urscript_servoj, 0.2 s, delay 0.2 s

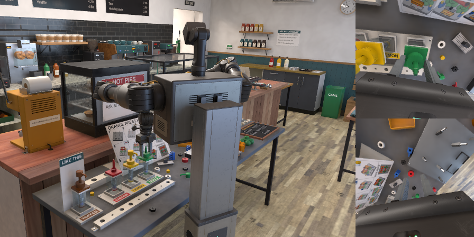R joints 105 33 -123 86 -65 14 -12, 581 -318 272, 0 1 -100, -42 -91 -1, 32. L joints 85 12 -111 110 -70 -12 23, 416 93 164, 0 0 -100, 28 -96 0, 49. Torso joints 911. Base. Camera -1046 704 856, 84 -46 -29, -48 -88 3
servoj([1.8247, 0.5778, -2.1533, 1.5096, -1.1316, 0.2391, -0.2110]) # right
rq_move(181) # right
servoj([1.4814, 0.2100, -1.9426, 1.9182, -1.2270, -0.2119, 0.4018]) # left
rq_move(142) # left
set_torso([0.911])
set_base([0.000, 0.000, 0.0000])

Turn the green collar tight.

servoj([1.8277, 0.5771, -2.1529, 1.5094, -1.1341, 0.2419, -0.2111]) # right
servoj([1.4804, 0.2135, -1.9378, 1.9206, -1.2314, -0.2152, 1.3671]) # left
set_torso([0.909])
set_base([0.000, 0.000, 0.0003])
